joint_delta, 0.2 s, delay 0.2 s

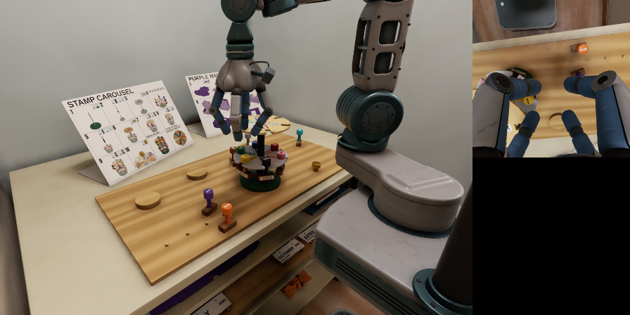R joints 20 -73 -6 112 1 75 10, 395 174 239, 0 -1 -100, 75 66 0, 48, tips 0 -32 158, 36 0 158, 0 35 158, -37 0 158. Torso joints 585. Base. Camera -85 543 452, 73 -53 -43, -60 -80 -2

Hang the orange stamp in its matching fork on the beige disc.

R463477534538484428551488t500506500i490500498m500492499r510500499 B500500500
